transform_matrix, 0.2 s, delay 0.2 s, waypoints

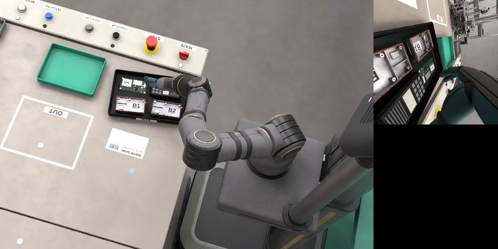R 438 -189 65, 9 -52 -85, 99 15 2, 81, tips 13 -23 96, 18 101 97, 3 102 98. Camera 303 668 1708, 1 -41 -91, -96 -26 10
matrix: -0.118 0.989 0.092 0.438 0.840 0.148 -0.523 -0.189 -0.530 0.015 -0.848 0.065; gripper: 0.081; thumb: 0.013 -0.023 0.096; index: 0.018 0.101 0.097; middle: 0.003 0.102 0.098

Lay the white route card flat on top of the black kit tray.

matrix: 0.204 0.974 0.102 0.454 0.850 -0.124 -0.511 -0.134 -0.485 0.191 -0.853 0.086; thumb: 0.013 -0.025 0.095; index: 0.018 0.104 0.095; middle: 0.003 0.104 0.096
